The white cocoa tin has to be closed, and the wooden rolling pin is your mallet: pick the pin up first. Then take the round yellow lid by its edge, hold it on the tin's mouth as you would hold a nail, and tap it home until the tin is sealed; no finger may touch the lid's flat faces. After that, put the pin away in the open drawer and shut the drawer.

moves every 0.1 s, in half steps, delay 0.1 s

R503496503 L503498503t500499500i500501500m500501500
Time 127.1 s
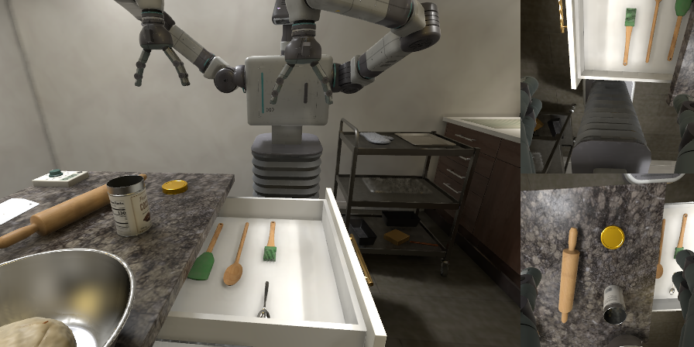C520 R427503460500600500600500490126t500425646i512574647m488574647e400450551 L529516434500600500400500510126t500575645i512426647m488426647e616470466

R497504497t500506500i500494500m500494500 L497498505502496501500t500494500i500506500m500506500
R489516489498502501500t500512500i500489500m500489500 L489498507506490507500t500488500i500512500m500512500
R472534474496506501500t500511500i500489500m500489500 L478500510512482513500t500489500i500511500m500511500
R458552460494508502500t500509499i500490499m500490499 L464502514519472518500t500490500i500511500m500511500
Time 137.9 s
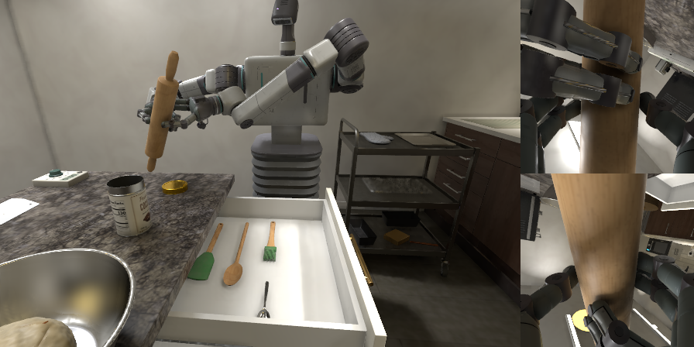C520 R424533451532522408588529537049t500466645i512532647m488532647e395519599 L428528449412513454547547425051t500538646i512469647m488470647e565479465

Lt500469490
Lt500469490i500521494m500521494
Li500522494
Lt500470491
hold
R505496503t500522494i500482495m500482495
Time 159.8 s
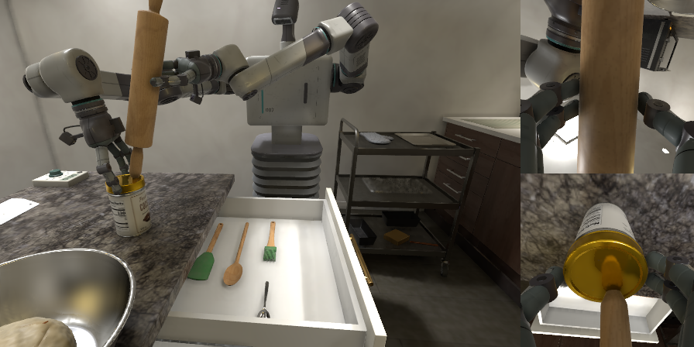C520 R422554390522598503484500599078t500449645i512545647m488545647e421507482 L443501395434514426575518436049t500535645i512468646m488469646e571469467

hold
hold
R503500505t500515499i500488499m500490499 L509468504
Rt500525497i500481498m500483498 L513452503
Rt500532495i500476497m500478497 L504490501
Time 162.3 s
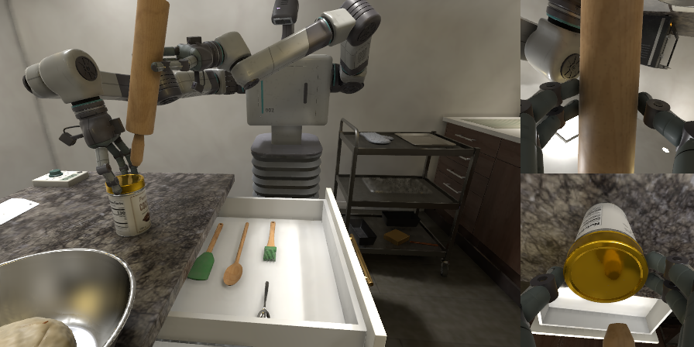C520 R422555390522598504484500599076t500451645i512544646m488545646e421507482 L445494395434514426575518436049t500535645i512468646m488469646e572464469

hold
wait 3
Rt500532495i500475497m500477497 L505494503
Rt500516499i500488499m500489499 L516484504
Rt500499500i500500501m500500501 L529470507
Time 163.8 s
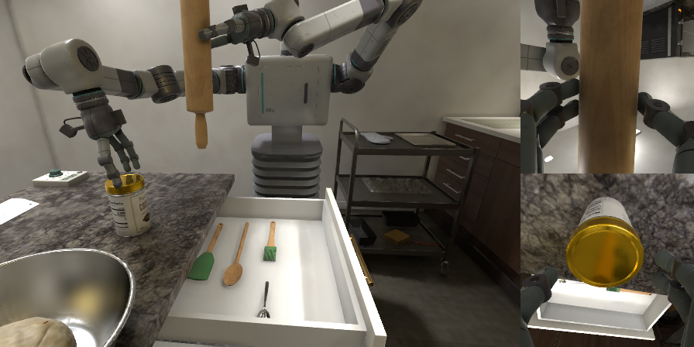C520 R424549391521598504480501598095t500442645i512554647m488554647e420506482 L473482398421526444554485417049t500534645i512468646m488469646e601452474

R577462531496458499500t500511500 L586502504479536462500
R584476535496454499500t500507500i500495500m500495500 L578518504481536462500
R576486529496460501500t500501500i500495500m500495500 L563536502479536460500
R555492520498470501500i500495500m500495500 L548556501479536460500
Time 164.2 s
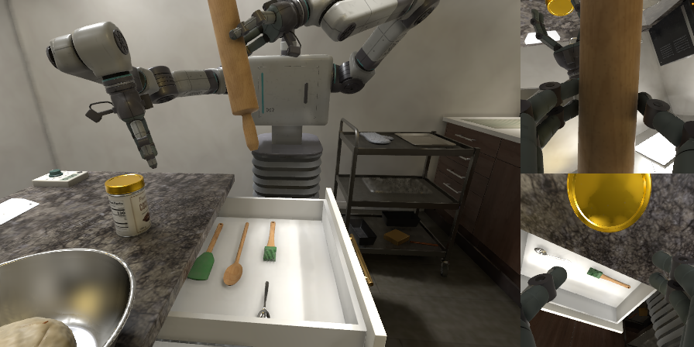C520 R440543397519598506450504587081t500451645i512550647m488549647e417507485 L491487399419544462520459411049t500534645i512468646m488468646e616453477

R528494511499484498500t500501500i500495500m500495500 L538568502479534462500
R512496507499494498500t500502500i500495500m500495500 L534574503479534462500
Rt500504500i500495500m500495500 L532574504479536462500
Ri500495500m500495500 L533574506479536462500
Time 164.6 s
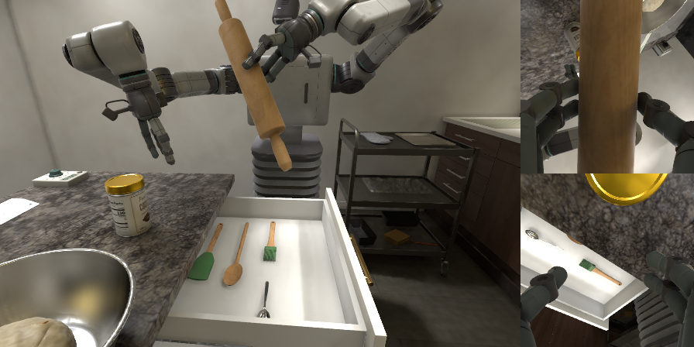C520 R444542398519598508444505583075t500452645i512545647m488543647e417507484 L497501399424559472490447416049t500534645i512468646m488468646e617456475

Rt500504500i500495500m500495500 L535576505479536462500e485530475
Rt500503500i500495500m500495500 L533574506479534462500e486538473
Rt500505500i500495500m500495500 L534576503479534460500e484538473
Rt500505500i500495500m500495500 L533576506479534462500e481532476
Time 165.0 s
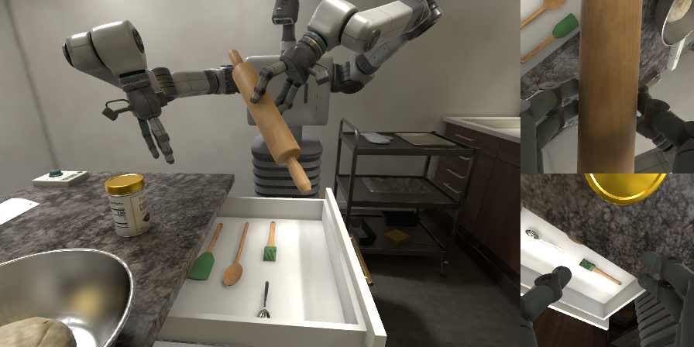C520 R444542398519598508444505583065t500456645i512539647m488538647e417507485 L504518400437575481454444431049t500534645i512468647m488468646e615461471

Rt500505500i500495500m500495500 L531572506480534464500e480526480
Rt500505500i500495500m500495500 L531576508479536462500e474522482
Rt500505500i500495500m500495500 L531574506479534462500e472526481
Rt500505500i500495500m500495500 L533574506479534460500e472524483
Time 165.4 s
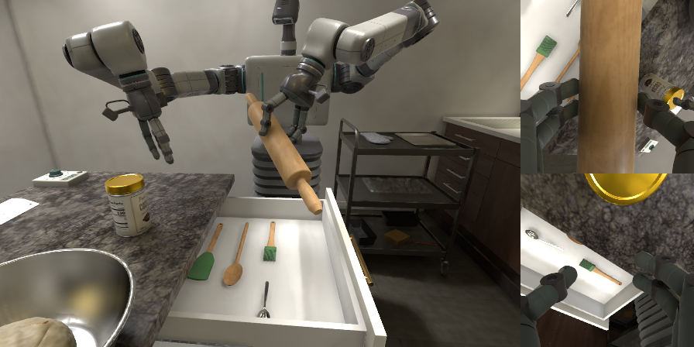C520 R444542398519598508444505583052t500463645i512533647m488532647e417507485 L511537400457589483422454457049t500534645i512468647m488468646e611467466

Rt500505500i500495500m500495500 L533576506479534462500e474528482
Rt500505500i500495500m500495500 L533576506479536462500e473524485
Rt500505500i500495500m500495500 L531574508479534462500e473526485
Rt500505500i500494500m500495500 L531574508479534462500e472522487
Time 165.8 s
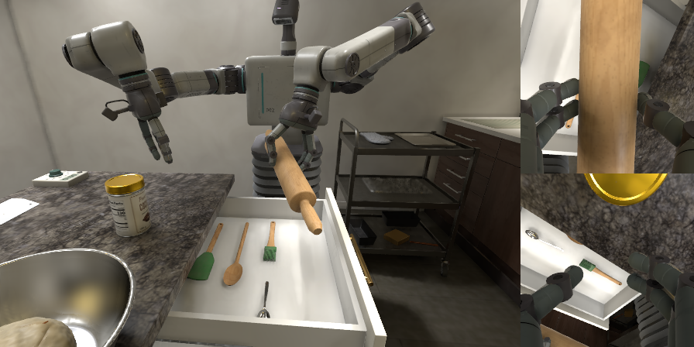C520 R444542398519598508444505583040t500469645i512527647m488526647e417507485 L518555401478595478405474484049t500534645i512468647m488468646e607471463

Rt500505500i500495500m500495500 L531576508480534464500e474526486
R503496503t500505500i500494500m500495500 L533580508481530468500e479534485
Rt500505500i500494500m500495500 L533588506485522475500e490554480
Rt500504500i500494500m500495500 L534594503491514484500
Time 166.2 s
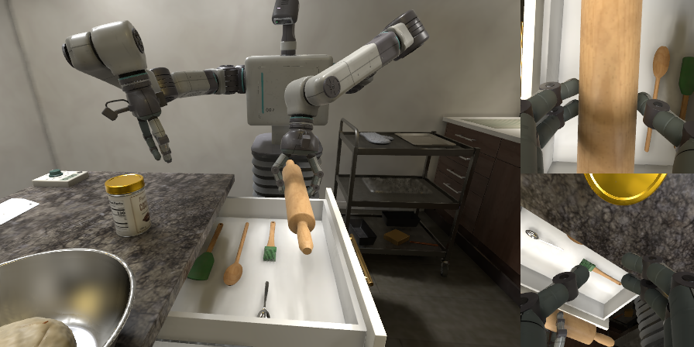C520 R444542398520598508444505583029t500474645i512521647m488521647e417507485 L523570402493595470400494506049t500534645i512468647m488468646e604475462

Rt500505500i500494500m500495500 L532598502495508491500e502566483
Rt500504500i500494500m500495500 L527600501e500572484
Rt500504500i500494500m500495500 L519600501e494574485
Rt500504500i500494500m500495500 L513592501e491566490
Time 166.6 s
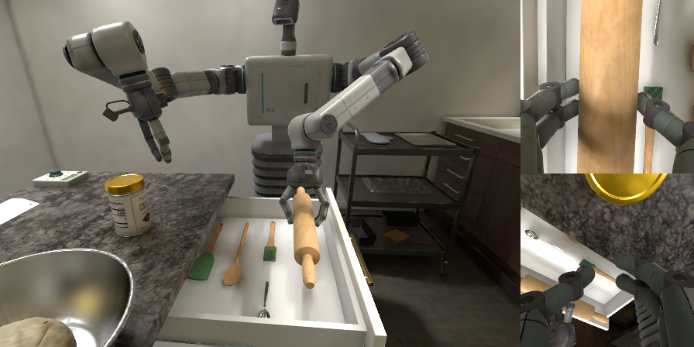C520 R444542398519598508444505583016t500480645i512513647m488514647e417507484 L529594401497595468401501511049t500534645i512468647m488468646e604491457

Rt500504500i500494500m500495500 L506584507e492572492
Rt500504500i500494500m500495500 L505572505e493566496
Rt500504500i500494500m500495500 L505552503
Rt500504500m500495500 L502526501
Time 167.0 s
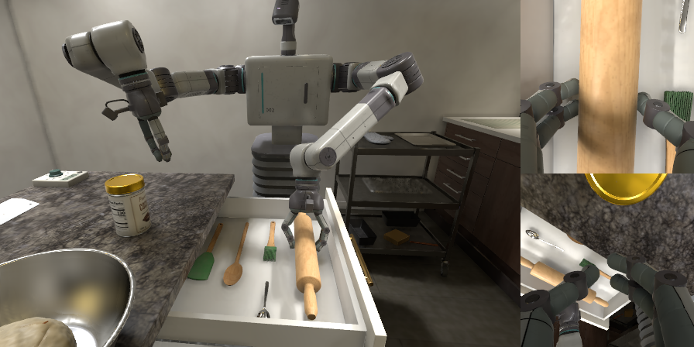C520 R444542398519598508444505583007t500484645i512507647m488509647e417507485 L530610401497595468401501511049t500534645i512468647m488468646e603502456

Rt500504500m500495500 L501508504
Rt500504500
Rt500505500
Rt500505500
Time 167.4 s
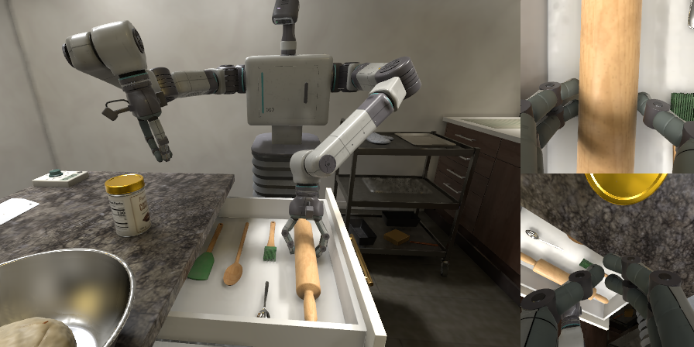C520 R444542398519598508444505583000t500490645i512504647m488504647e417507485 L530613401497595468401501511049t500534645i512468647m488468646e602505456

Rt500505500
Rt500503499i500497499m500497499
Rt500509495i500492496m500492496 L502492501
R501496502t500513493i500489494m500489494
Rt500512494
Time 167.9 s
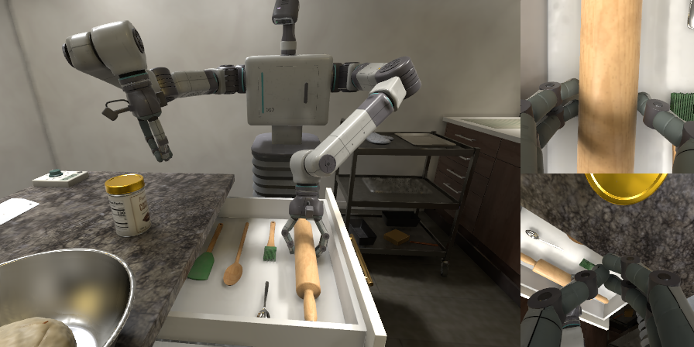C520 R444542398519598508444505583000t500495644i512502646m488502646e417507484 L530613401497595468401501511049t500534645i512468647m488468646e602504456

Rt500506497i500495497m500495497 L501494502
Rt500499500i500500501m500500501
Ri500501500
L503496503
Ri500499499m500499499 L503500503
